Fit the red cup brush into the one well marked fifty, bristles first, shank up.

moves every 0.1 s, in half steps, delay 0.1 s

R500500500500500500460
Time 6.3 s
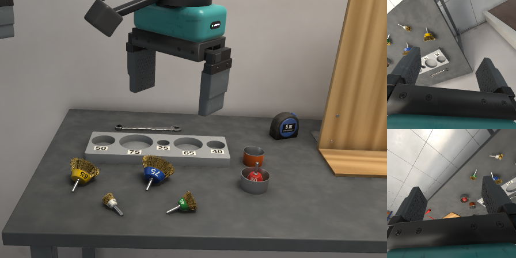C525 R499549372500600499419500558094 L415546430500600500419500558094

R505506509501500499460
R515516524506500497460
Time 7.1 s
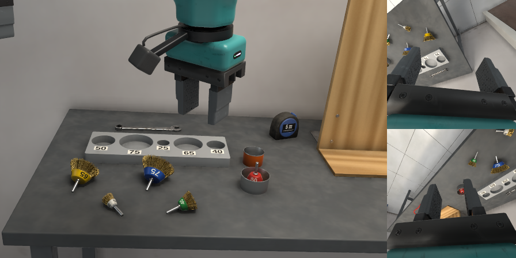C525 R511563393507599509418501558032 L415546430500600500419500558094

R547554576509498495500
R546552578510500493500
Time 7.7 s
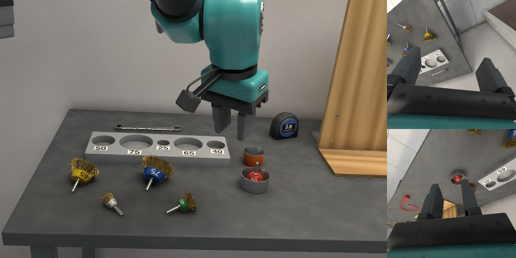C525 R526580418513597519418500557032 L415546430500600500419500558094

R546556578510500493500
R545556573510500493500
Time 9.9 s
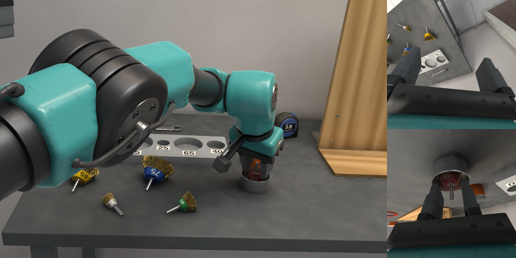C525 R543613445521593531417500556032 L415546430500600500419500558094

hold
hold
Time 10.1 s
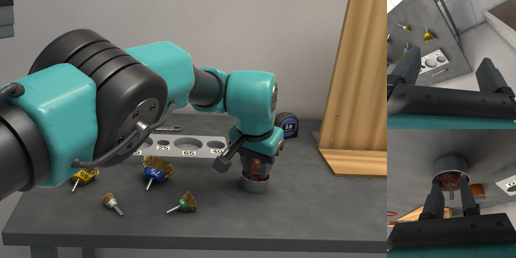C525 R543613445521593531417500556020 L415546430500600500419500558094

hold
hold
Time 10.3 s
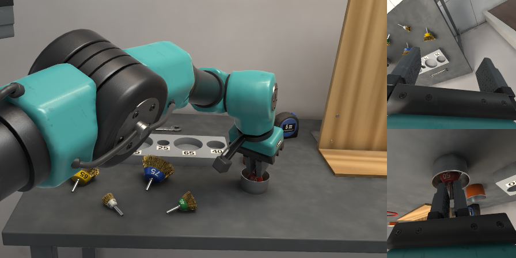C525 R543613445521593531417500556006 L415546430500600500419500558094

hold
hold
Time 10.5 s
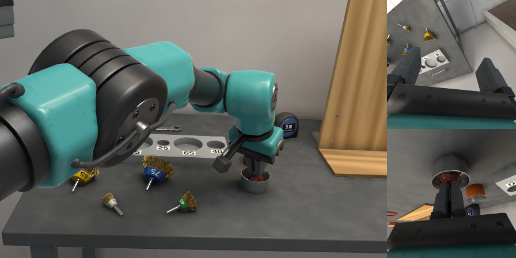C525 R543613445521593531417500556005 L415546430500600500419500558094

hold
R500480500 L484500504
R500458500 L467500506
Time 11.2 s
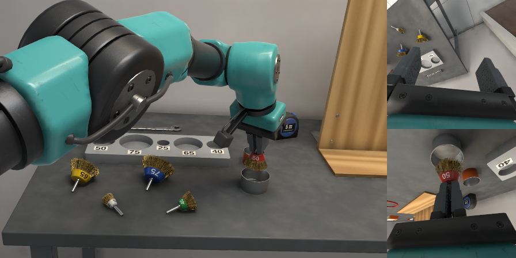C525 R539597446520593532416500554005 L402546432501600500419500558094

R417468529500488500500 L462500506
R409490531500488500500 L473500503
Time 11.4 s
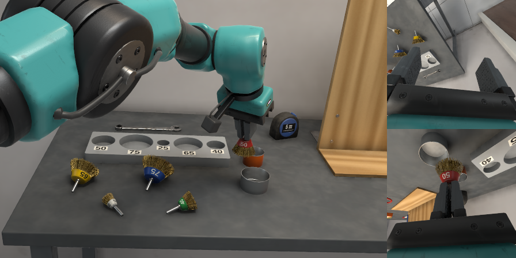C525 R530593449519593532413500550005 L398546433501600500419500558094

R403500534500486500500 L486500502
R403500534501488501500
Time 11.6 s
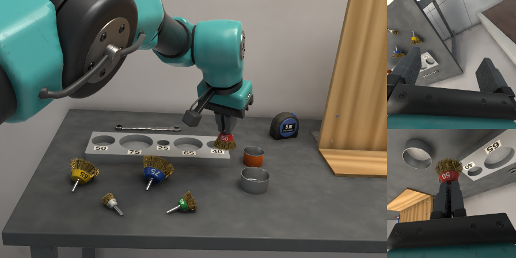C525 R520593453518593533411501546005 L396546433501600500419500558094

R404500533501488501500
R404500533500488500500
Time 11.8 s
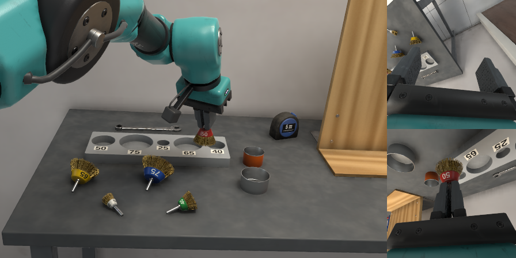C525 R509593456516592535409500542005 L396546433500600500419500558094

R406500531499488501500
R403500534499488501500
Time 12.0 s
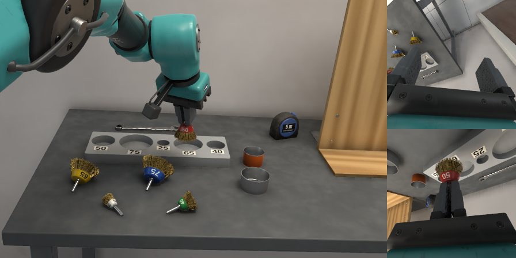C525 R499593460514593535407500538005 L396546433500600500419500558094

R403500534500488500500
R404500533500488500500
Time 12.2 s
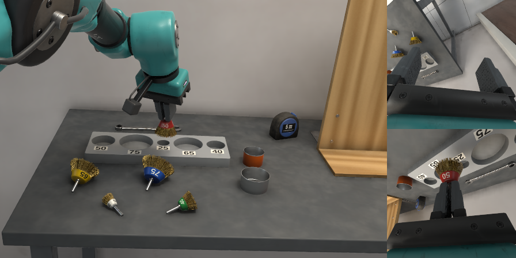C525 R488593464512593535406500533005 L396546433500600500419500558094

R404498533500486500500
R407500533500488500500
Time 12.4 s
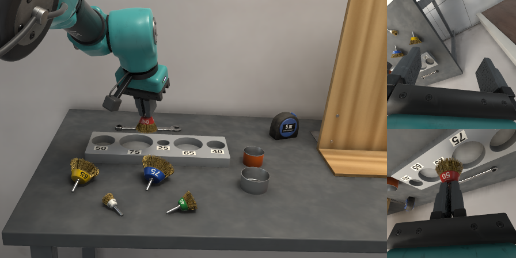C525 R478593467511593536404500529005 L396546433500600500419500558094

R407510533500488500500
R413520530501488501500
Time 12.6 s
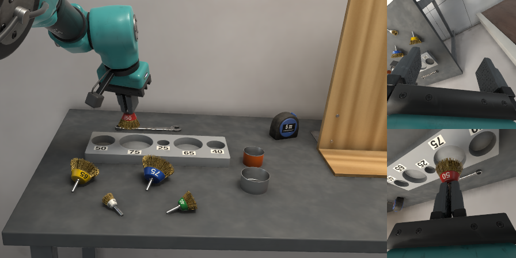C525 R468593471509593536403500524005 L396546433500600500419500558094

R431534523501488501500
R450542517500490500500
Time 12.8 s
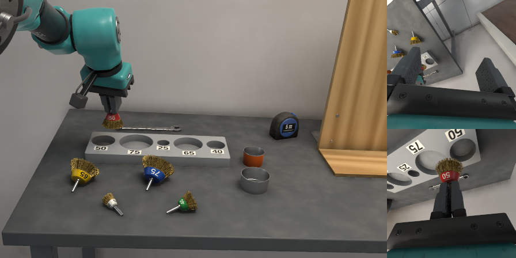C525 R460597473507593537402500520005 L396546433500600500419500558094

R471542510
R484534507
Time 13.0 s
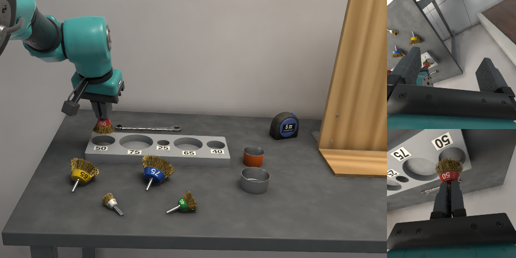C525 R456602475507593537402500518005 L396546433500600500419500558094

R496520501
hold
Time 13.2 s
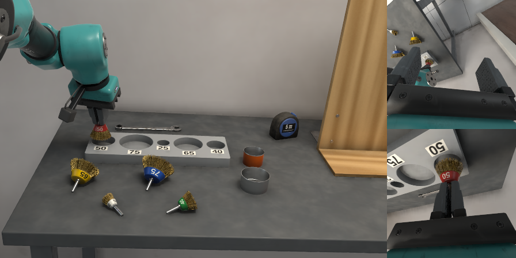C525 R455604475507593537402500518005 L396546433500600500419500558094

hold
hold
R501500501
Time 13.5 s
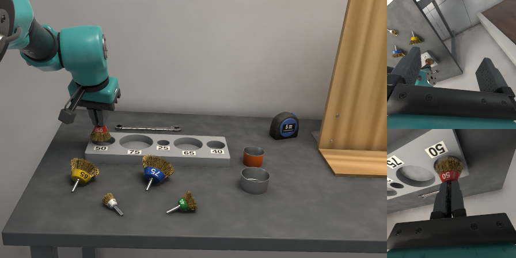C525 R455604475506593537402500518005 L396546433500600500419500558094

R503504506
R504506507
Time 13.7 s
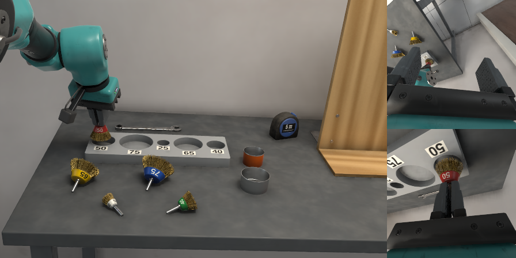C525 R456604475506593537402500518005 L396546433500600500419500558094

R505506509
R504506507
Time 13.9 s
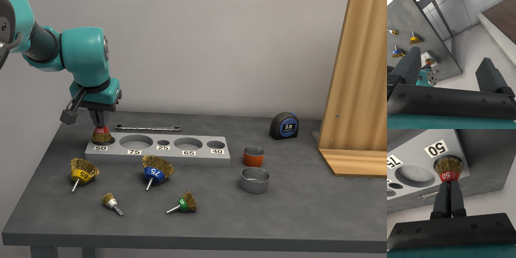C525 R456605476506593537402500518005 L396546433500600500419500558094

R503508506
R503510503
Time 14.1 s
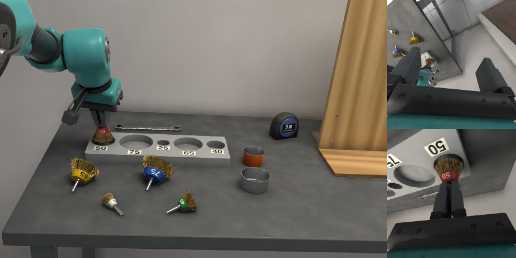C525 R456606477506593537402500518005 L396546433500600500419500558094

R501510501
R500510500
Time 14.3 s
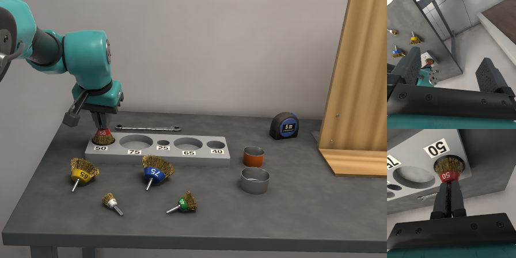C525 R457607477506593537402500518005 L396546433500600500419500558094

R500510500
R500510500
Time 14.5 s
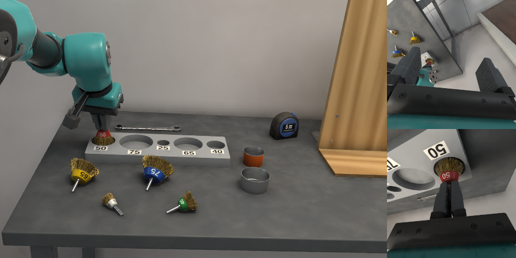C525 R457608477506593537402500518005 L396546433500600500419500558094

R500510500
R500512500
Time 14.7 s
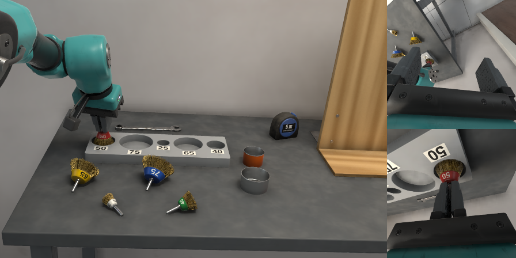C525 R457609477506593537402500518005 L396546433500600500419500558094

R500512500
R500510500
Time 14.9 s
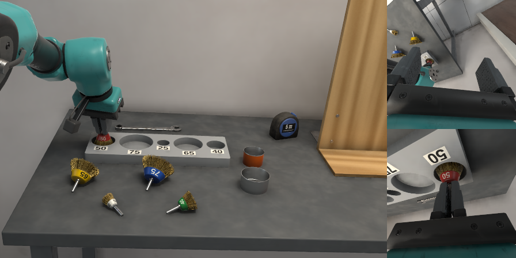C525 R457611477506593537402500518005 L396546433500600500419500558094

R500510500
R500508500
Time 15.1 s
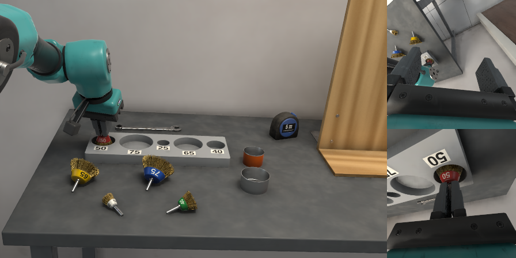C525 R457612477506593537402500518005 L396546433500600500419500558094

R500504500
hold
R500500500
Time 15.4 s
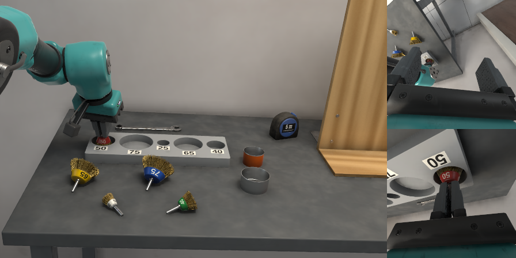C525 R457612477507593537402500518005 L396546433500600500419500558094

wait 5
R500500500500500500535
hold
hold
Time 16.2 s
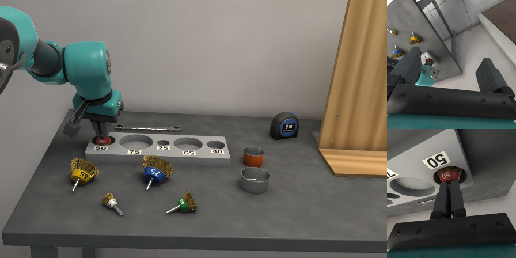C525 R457612477507593537402500518011 L396546433500600500419500558094

hold
hold
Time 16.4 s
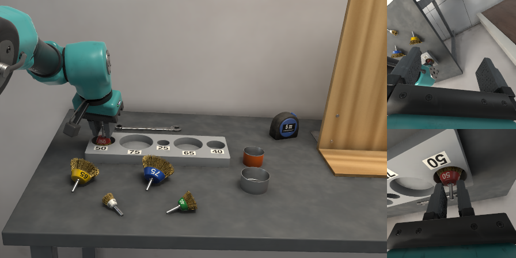C525 R457612477507593537402500518029 L396546433500600500419500558094

hold
R500496497
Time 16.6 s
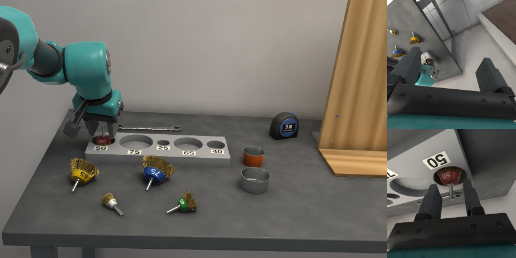C525 R457612477507593537402500518040 L396546433500600500419500558094

R499482493
R498462486
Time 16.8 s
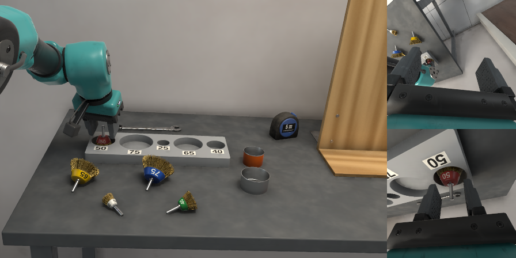C525 R457611477507593537402500518040 L396546433500600500419500558094

R495444477
R494432473
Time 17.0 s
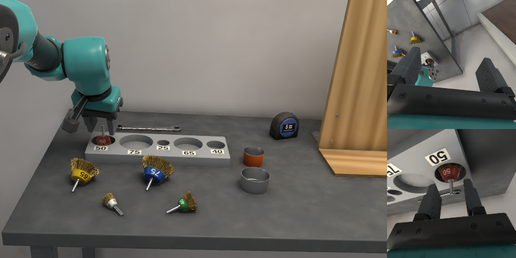C525 R456606475507593537402500518040 L396546433500600500419500558094

R494432473
R498440474
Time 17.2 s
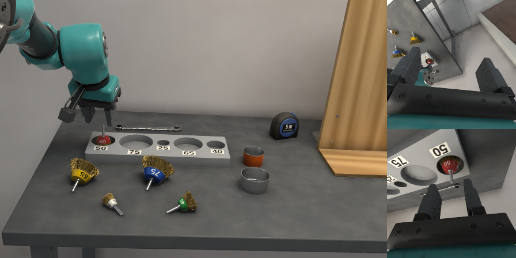C525 R455599472507593537402500518040 L396546433500600500419500558094

R498452480
R498466486
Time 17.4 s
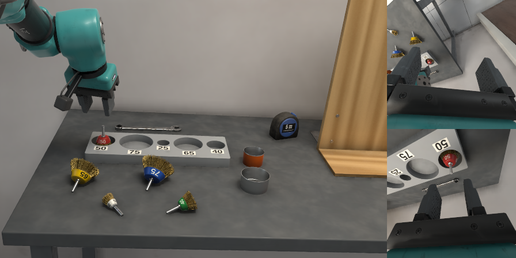C525 R455592469507593537402500518040 L396546433500600500419500558094

R499482493
hold
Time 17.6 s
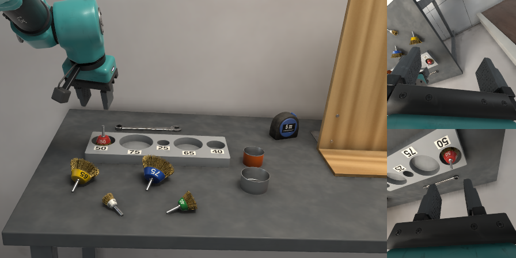C525 R455589468507593537402500518040 L396546433500600500419500558094

hold
hold
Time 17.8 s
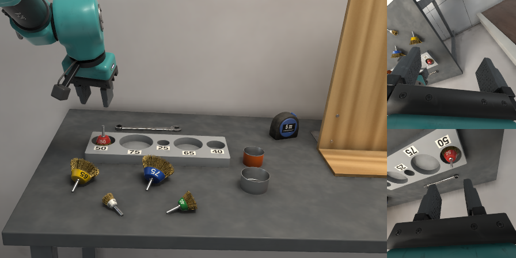C525 R455589468507593537402500518040 L396546433500600500419500558094

hold
hold
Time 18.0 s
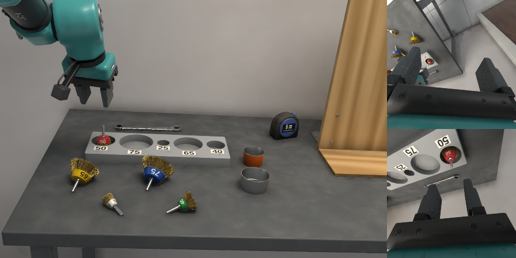C525 R455589468507593537402500518040 L396546433500600500419500558094

hold
hold
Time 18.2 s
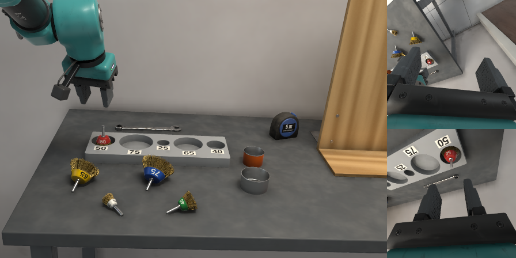C525 R455589468507593537402500518040 L396546433500600500419500558094

hold
hold
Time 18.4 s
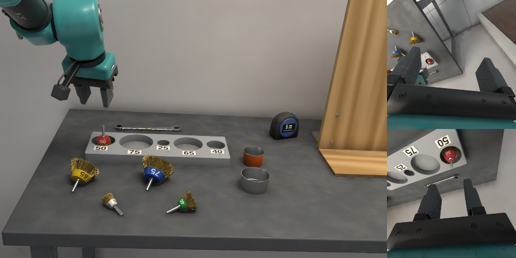C525 R455589468507593537402500518040 L396546433500600500419500558094

done
